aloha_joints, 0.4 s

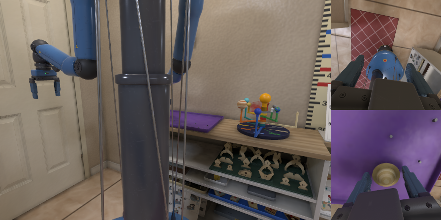R joints -7 16 61 -1 -76 120, 519 -178 36, 0 0 -100, -93 38 0, 70. L joints 54 -6 119 1 -112 -3, 278 450 226, 2 3 -100, 76 -65 0, 94. Torso joints 808. Base. Camera -704 6 339, 97 -15 -21, -15 -99 -1
[0.937, -0.098, 2.080, 0.020, -1.956, -0.061, 1.00, -0.124, 0.272, 1.064, -0.018, -1.330, 2.087, 0.75, 0.808, 0.000, 0.000, 0.000]

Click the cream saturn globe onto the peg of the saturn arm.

[0.938, -0.098, 2.080, 0.020, -1.956, -0.061, 1.00, -0.121, 0.268, 1.067, -0.016, -1.329, 2.084, 0.32, 0.808, 0.000, 0.000, 0.000]
